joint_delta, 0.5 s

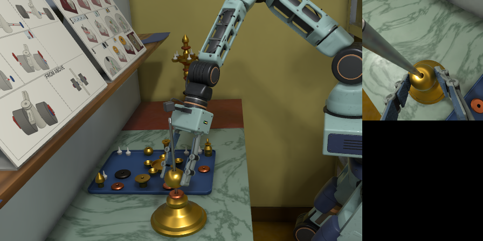R joints 11 46 54 113 -55 18 6, 461 366 140, 18 48 -86, 94 -35 0, 57. Torso joints 364. Base. Camera 110 1185 630, 34 -87 -36, -94 -34 -7

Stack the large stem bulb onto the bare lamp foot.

R470508458499481470518513
